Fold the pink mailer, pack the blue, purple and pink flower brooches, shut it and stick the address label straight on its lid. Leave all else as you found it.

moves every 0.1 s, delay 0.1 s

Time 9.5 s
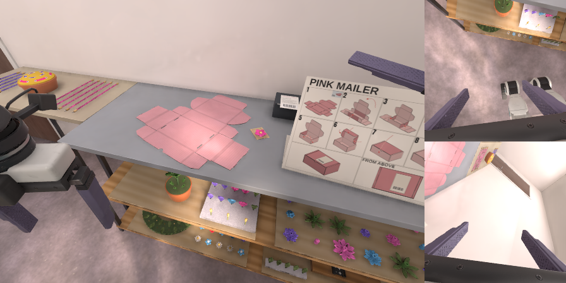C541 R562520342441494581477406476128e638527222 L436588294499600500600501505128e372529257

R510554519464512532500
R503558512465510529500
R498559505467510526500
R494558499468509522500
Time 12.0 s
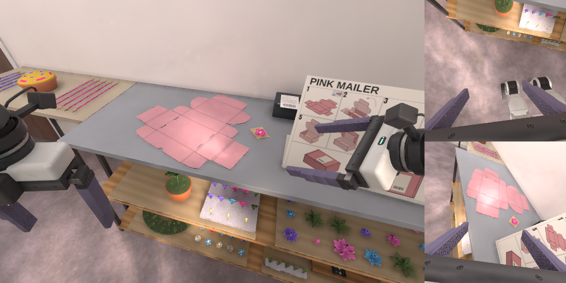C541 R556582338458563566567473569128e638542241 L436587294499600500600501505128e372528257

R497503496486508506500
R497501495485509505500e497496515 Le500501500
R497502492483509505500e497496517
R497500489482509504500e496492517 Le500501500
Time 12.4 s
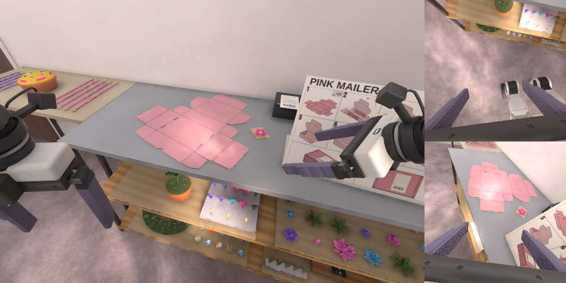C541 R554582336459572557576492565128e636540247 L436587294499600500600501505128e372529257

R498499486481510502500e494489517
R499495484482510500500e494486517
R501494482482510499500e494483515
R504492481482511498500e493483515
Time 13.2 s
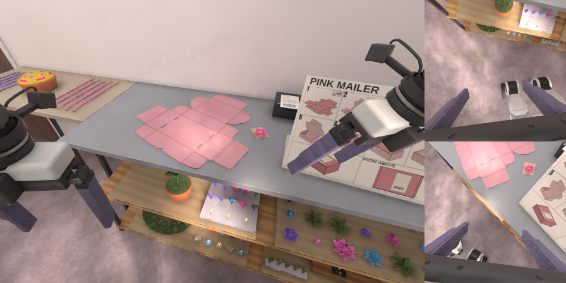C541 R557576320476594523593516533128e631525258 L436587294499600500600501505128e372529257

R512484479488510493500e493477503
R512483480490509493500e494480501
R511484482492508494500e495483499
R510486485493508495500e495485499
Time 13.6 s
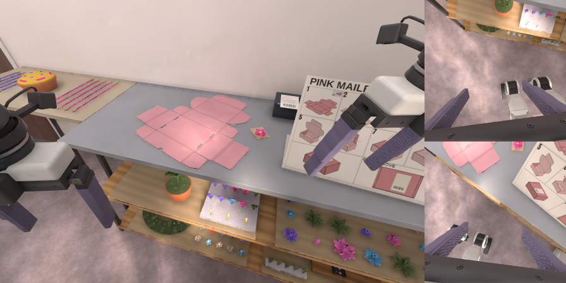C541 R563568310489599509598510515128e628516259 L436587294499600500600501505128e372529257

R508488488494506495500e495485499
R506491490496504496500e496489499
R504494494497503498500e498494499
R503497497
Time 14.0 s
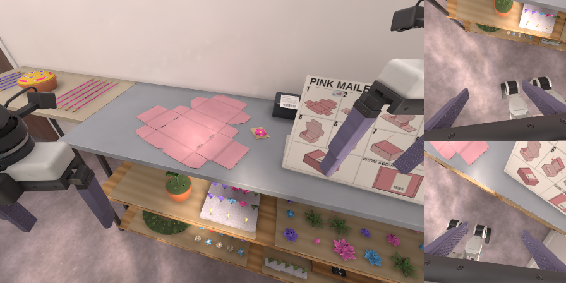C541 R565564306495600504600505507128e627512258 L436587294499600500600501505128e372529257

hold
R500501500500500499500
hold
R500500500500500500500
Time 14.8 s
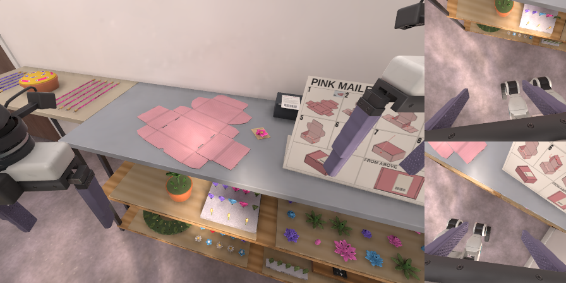C541 R566563305495600503600505506128e626512260 L436587294499600500600501506128e372529257

R499500501 B521501533
R499500501 B526501541
L499500500 B531501548
B535502554
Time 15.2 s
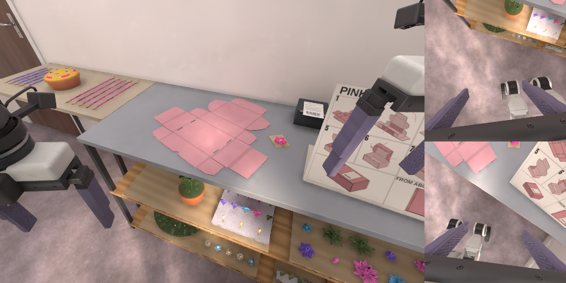C541 R566563305495600503600505506128e627511258 L436587294499600500600501506128e372529257

B539502560
R499500500 L499501500 B542502566
B545503571
B548504574
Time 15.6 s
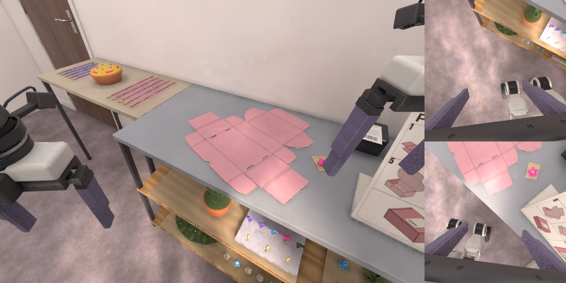C541 R566563305495600503600505506128e625511264 L436587294499600500600501505128e370529256

L499500500 B549504577
R499500501 B550504579
B551504580
B552504581
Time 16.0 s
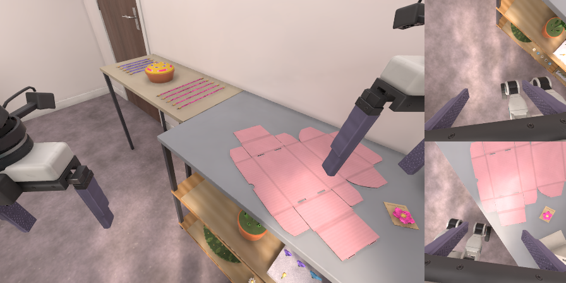C541 R565563306495600502600505506128e625511265 L436587294499600500600501505128e370529256

B551503580
B550503578
L500500499 B548503575
B546504572
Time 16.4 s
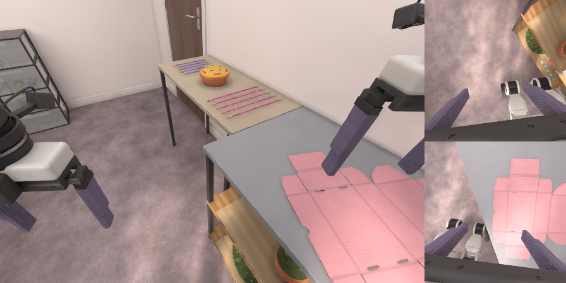C541 R565564306495600502600505506128e625511265 L436587294499600500600501505128e370529256

B543503568
B540502563
B536502556
R501500499 B532502550
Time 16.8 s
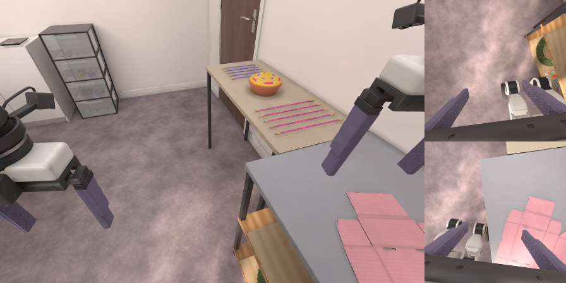C541 R565563306495600502600505506128e625511263 L436587294499600500600501505128e371529256

L500500500 B527501543
B522500535
B517500527
B512500519
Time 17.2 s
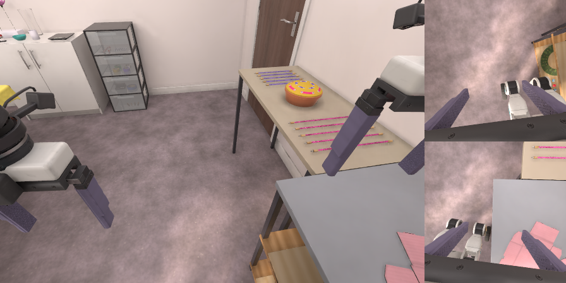C541 R566564305495600502600505506128e626511260 L436587294499600500600501505128e372529256

R500499499 L500500500 B507500510
B502500502
R501500499 B500500495
B500500488
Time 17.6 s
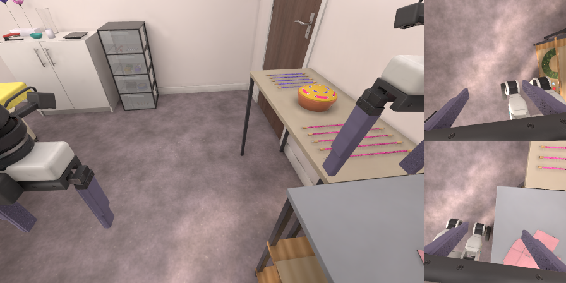C541 R566563305495600503600505506128e627511258 L436587294499600500600501505128e372529257

B500500481
B500500475
R501500499 L501499500 B500500470
B500500464
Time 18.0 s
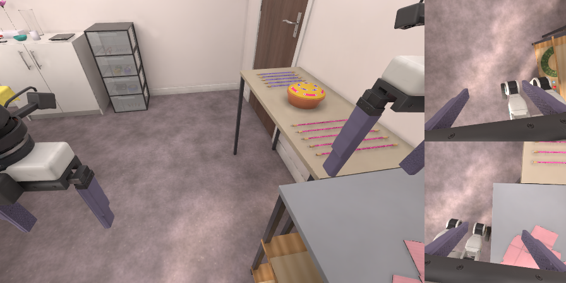C541 R566563305495600503600505506128e627512258 L436587294499600500600501505128e372529257

L501500501 B500500458
B500500453
B500500448
B500500442
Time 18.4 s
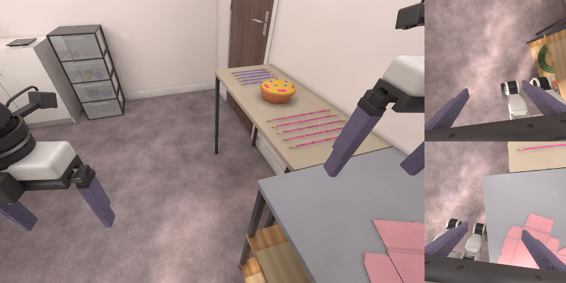C541 R566563305495600503600505506128e628512255 L437587294499600500600501505128e373529260

B500500438
B500500434
B500500430
B500500427
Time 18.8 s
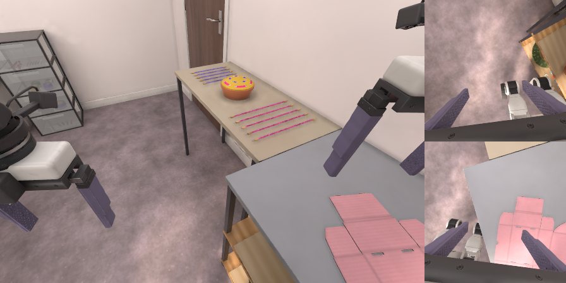C541 R566563305495600503600505506128e628512254 L437587294499600500600501505128e374529261

R501500499 B500500424
B500500422
B500500420
B500500418
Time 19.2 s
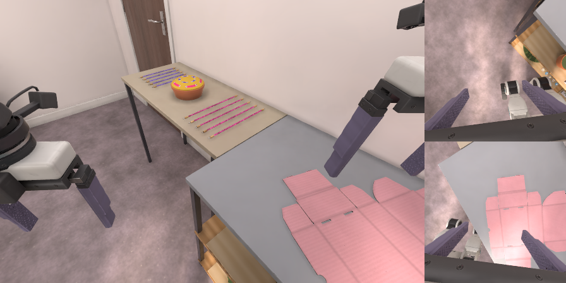C541 R566563305495600503600505506128e629512254 L437587294499600500600501505128e374529262

B500500417
B500500417
B500500417
B500500417
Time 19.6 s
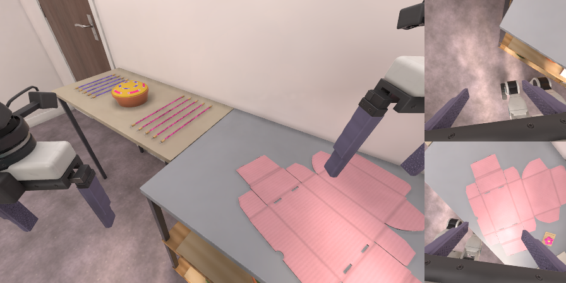C541 R566563305495600503600505506128e629512253 L437587294499600500600501505128e374529262

B500500418
B500500419
B500500422
B500500424
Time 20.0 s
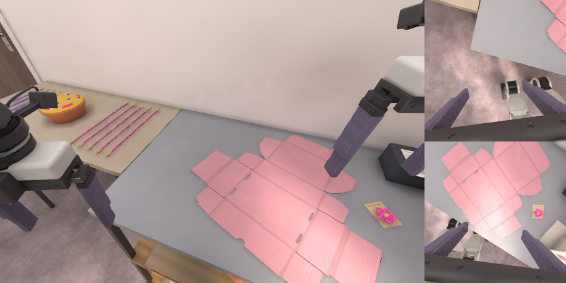C541 R566563305495600503600505506128e629512254 L437587294499600500600501505128e374529261

B500500427
B500500430
B500500434
B500500439
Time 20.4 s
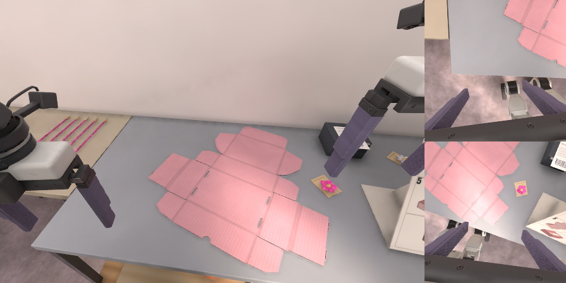C541 R566563305495600503600505506128e628512254 L436587294499600500600501505128e374529261

B500500443
R499500501 B500500448
B500500453
B500500458
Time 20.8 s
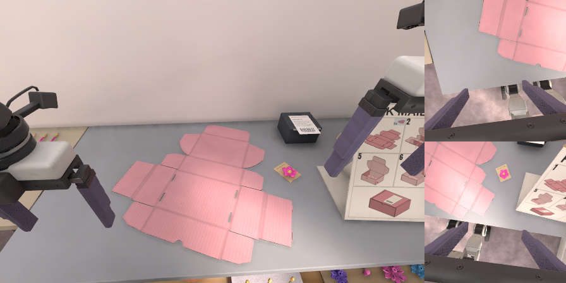C541 R566563305495600503600505506128e627512258 L436587294499600500600501505128e372529257

B500500464
B500500470
B500500476
B500500482
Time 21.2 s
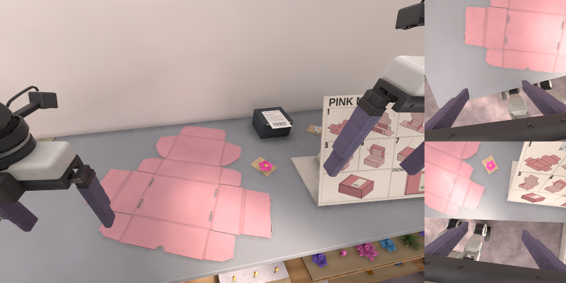C541 R566563305495600503600505506128e627512258 L436587294499600500600501505128e372529257

R499500500 L499500499 B500500489
B500500495
hold
hold
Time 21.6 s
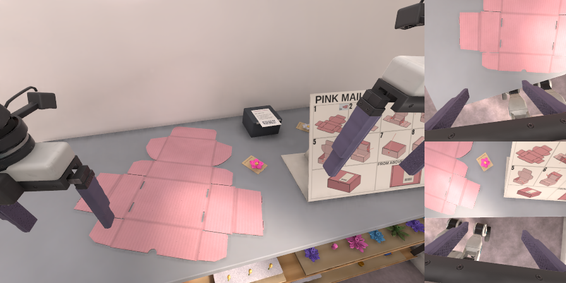C541 R566563305495600503600505506128e627512258 L436587294499600500600501505128e372529257

R488520507500503499460 L486507519500502500460
R476541515499506499460 L472515538500505500460
R471549519498507498460 L466519545500506499460
R471547519499507499500e477497533 L467518544500505500500
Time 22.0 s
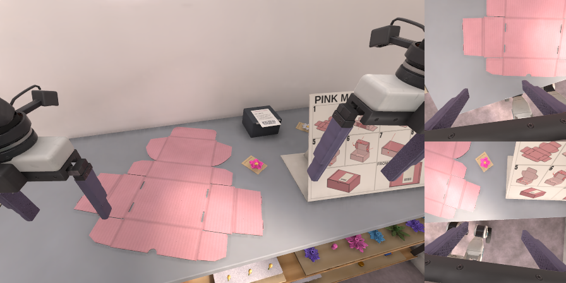C541 R559575309497600501600503500124e621511267 L429591304499600499600501501128e372532257

R471546519500507499460e474499533 L467517544501505500500
R471546519500507499460e472504534 L466516544501506500500
R472548518500506499460e472510533 L465515545501505500500
R476548516500505500460e473514530 L466513545501505501460
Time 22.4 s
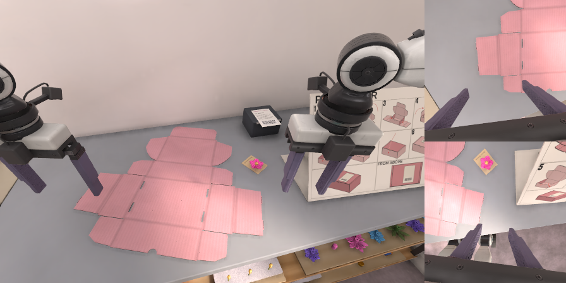C541 R545598318500600500599500489034e609512283 L412599326501600499600499492100e374534262

R484546510501503500466e481517522 L471517539501505501460
R492541505e490516514 L477523531502503500460
R498524502 L485531520502502500460
R499507501 L492533511501501501460
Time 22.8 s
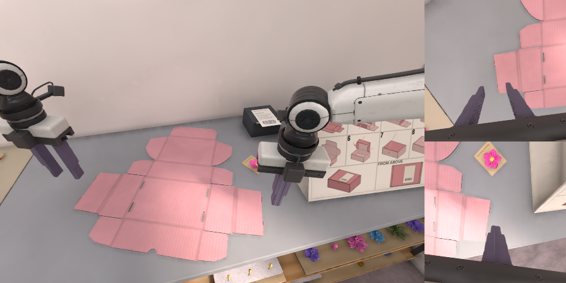C541 R541615321501600500599499486000e602519290 L402607339501600499599499487032e378538268

L496522505501500501478
L499507502
hold
hold
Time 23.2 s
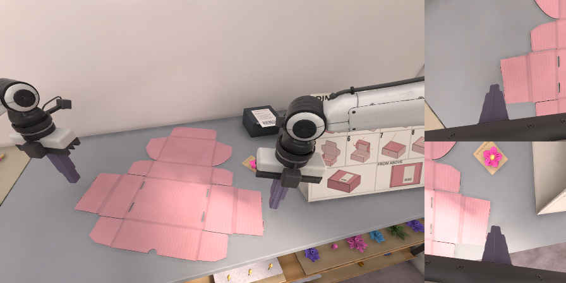C541 R540615321500600500599500486000e603519290 L401615341500600500599500486000e379540269

hold
hold
R498516501499501500500 L503517500499501500500
R497531501 L505532500
R498530501 L503531500e503508503
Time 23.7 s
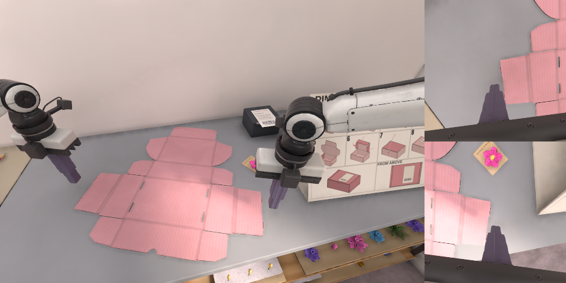C541 R540622321500600499599499486000e601523292 L402622341500600499599500485000e380543270

R499519501 L501520500
R499509500501500501500 L501508500
hold
hold
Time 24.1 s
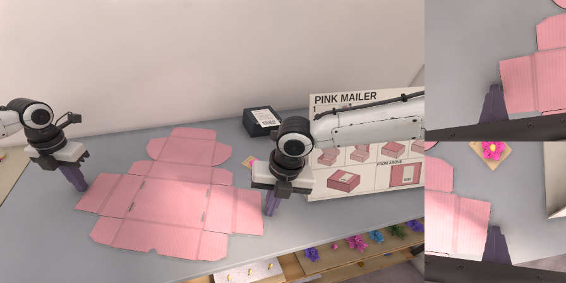C541 R539626322500600500599500486000e600525294 L402626341500600500599500486000e380544271

R498502500 L502503499
R496500501 L504501499
R492500501 L508500498
R491500501 L510500498
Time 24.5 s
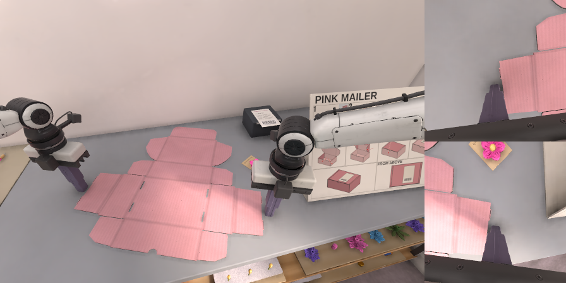C541 R538626321500600500599500486000e599525294 L403626340499600500599500486000e380544271

R494500501 L507500499
R497499501
R497497501e498495500 L504498500
R496494501 L504494500
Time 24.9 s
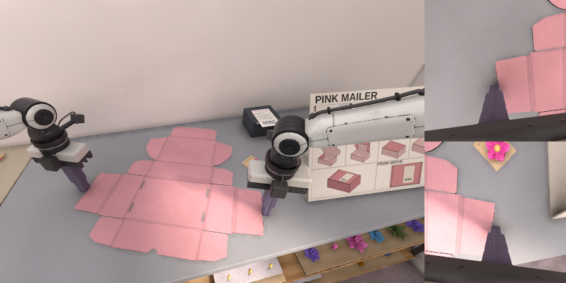C541 R537626322501600500599499485000e598524294 L404626340499600500599501486000e380543271

R495488501 L505488500
R494484500 L507485499
R492482501 L509483499
R490482502 L511483499
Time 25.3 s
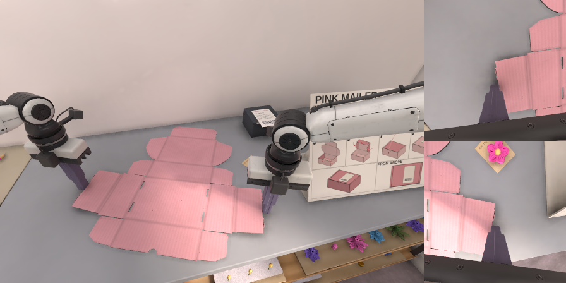C541 R537621322501600500599499485000e598521294 L404621340498600500599502486000e380541271

R487484502 L513484498
R489486502 L512487498
R501492500 L499494500
R515500498 L486501503
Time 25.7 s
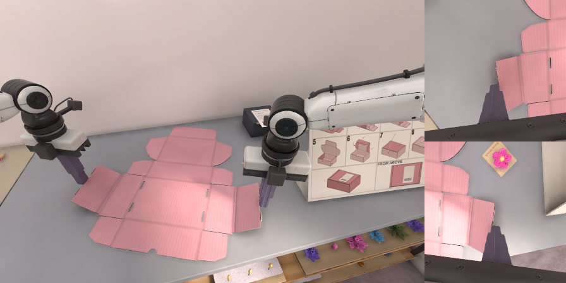C541 R534614322501600500599499486000e598519293 L407614340499600500599501486000e380540271

R518507498 L483507503
R512512498e508503496 L488512501
R505523499e499508503 L494523500e500505500
R500530500e494513507 L499530500
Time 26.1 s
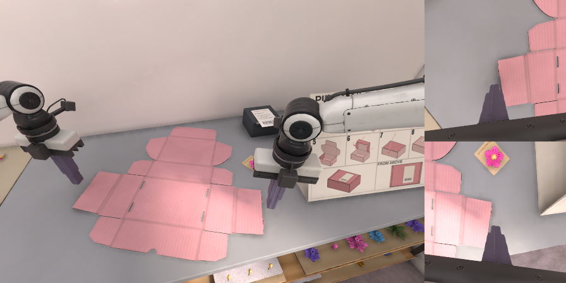C541 R540618321499600500599501486000e601521292 L402619341500600500599500486000e379542270

R493521501 L507521500
R488506502 L513506498
R491499501 L511500498
R496498501 L505498500
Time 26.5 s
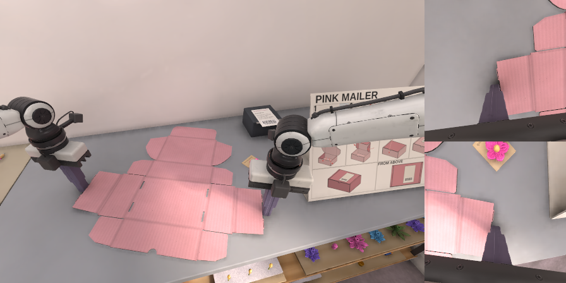C541 R537626322500600500599500485000e598524294 L404625340499600500599501486000e380543271

R494489501 L507490500
R491479502 L510480499
R486476502 L514476498
R483478502 L517478498
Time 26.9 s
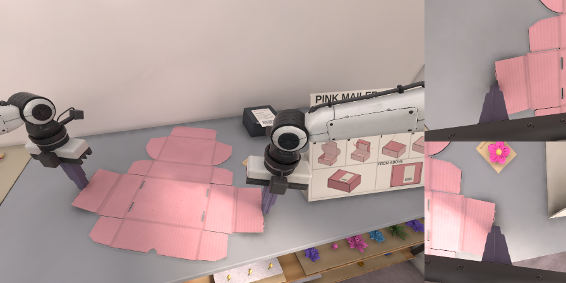C541 R535620322501600500599499486000e597521294 L406620340499600500599501486000e380541271

R479481503 L521482497
R475484504 L524485497
R473489504e480493507 L527490496e504493505
R476495504 L524496497
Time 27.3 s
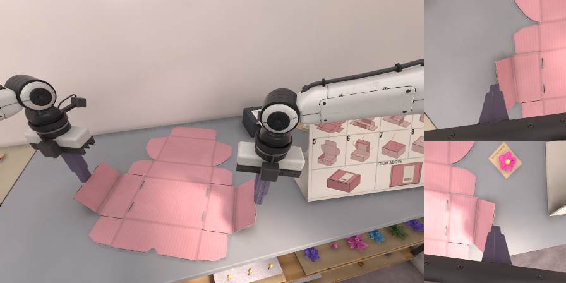C541 R527611323500600500599500486000e590518297 L414611339499600500599501486000e381538273

R496501501 L503501500
R517507497 L483507502
R527511496 L474511503
R526511495 L474511503
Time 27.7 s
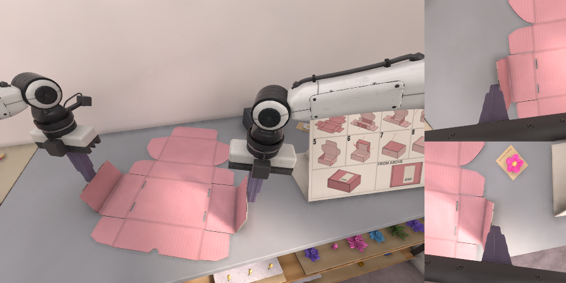C541 R529613323500600500599500486000e595519295 L412613339500600499599500486000e381539271

R521507491 L477506498
R515501488 L481501492
R508499491 L489499494
hold
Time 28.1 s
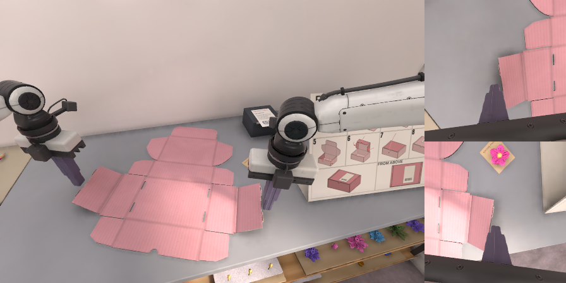C541 R537615319499600500599501486000e602520291 L403615338500600500599500486000e378540268

L500500500
hold
R499499495500500500540e498496500 L499499495500500500540
R494497474e500491497 L498498474
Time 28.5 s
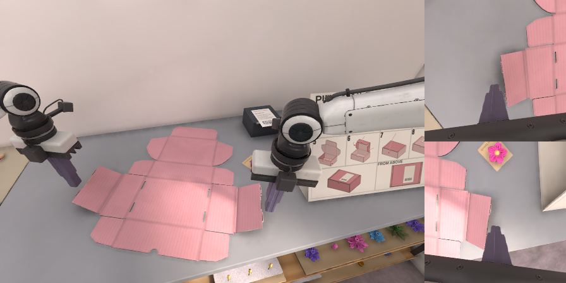C541 R537615318499600500599501485000e601519291 L403615337500600499599500485000e377540267

R488495453e501490496 L498496452
R486496453e495493500 L501496450
R483498467500500501500e490494504 L508498462500500498500
R473503483499500503500 L521502476499500497500
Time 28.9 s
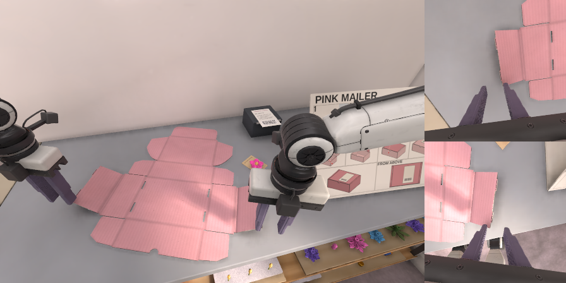C541 R531614300499600501599501486040e599515291 L404614318501600501599499485040e369540251

R461506495500500504500 L535506484498500496500
R449509503500500505500 L549509489498500494500
R445509507500500506500e460510519 L555510491499500493500e508501518
R464506505500500505500e475506510 L536507494
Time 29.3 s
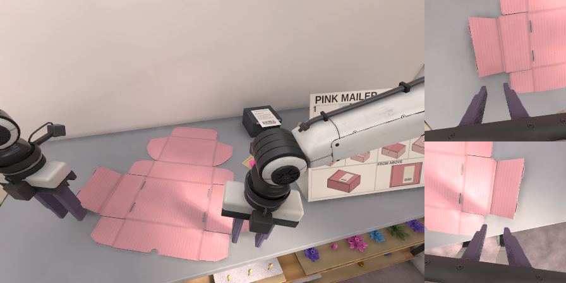C541 R513617299493600501599507486040e584518299 L421617313507600499599493486040e371541255

R488502502 L512502498
hold
L500499500
hold
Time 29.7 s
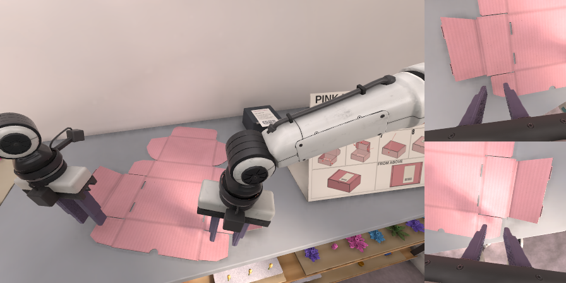C541 R507617300490600501598510485040e582519299 L427618311509600499599491486040e371540256

L500500500
R500504500 L501504500
R500511500501499500500 L503511500499499500500
R500516500 L504516500
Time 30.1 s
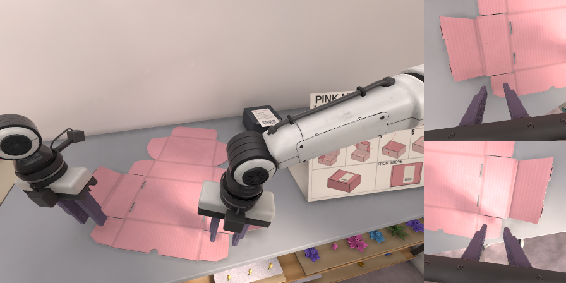C541 R507620300490600501599510486040e582520300 L427620311509600498599490486040e371541257

R499517500 L504517500
R499513501 L503513500
R500506500 L502506500
R497501500 L504501499
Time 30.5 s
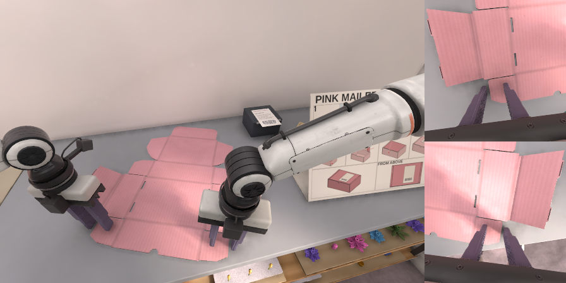C541 R507625301490600502599510486040e580523301 L429625311509600498599491487040e372543259

R492501500 L508501499
R490501501 L508501499
L506501499500500499500
R496498501 L505499499
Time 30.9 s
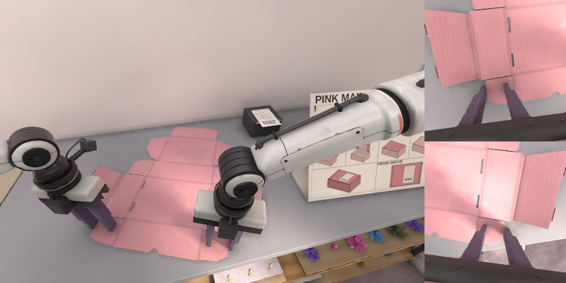C541 R505625301492600501599508486041e578523302 L430625311508600498599491487041e373543260

R496495501 L504495499
R495488501 L505488499
R492482501 L507483499
R489480502 L510481499
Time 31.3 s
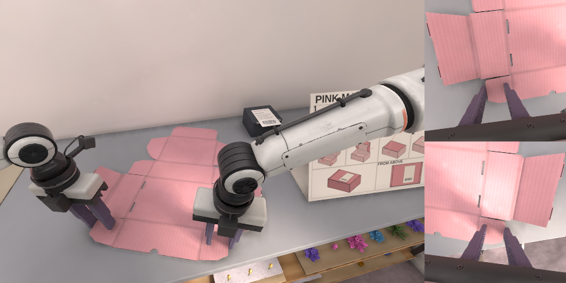C541 R505621301492600501599508486042e578521301 L431621311508600498599492487041e373542260

R486480503e493488498 L514481498
R492485502 L507486499
R507494499501499502500 L493495501
R517503498 L484503503
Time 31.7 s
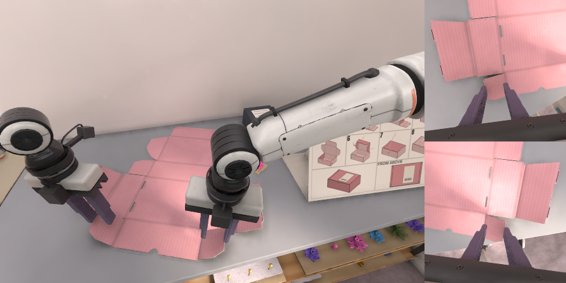C541 R505615300491600502599509487040e579517300 L431615311509600498599491487040e373540259

R514507498 L486507502
R507515499 L492515501
R502525500 L497525500e500504500
R497524501 L503524499
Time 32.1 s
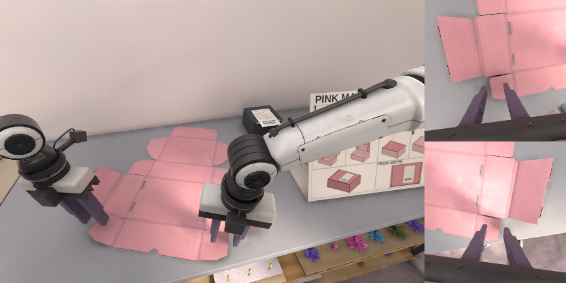C541 R508622300490600502599510487040e582521300 L428622312510599498599490487040e372542258

R489512502 L510512498
R487497502 L513497498
R487484501 L513484499
R485477502 L515477499
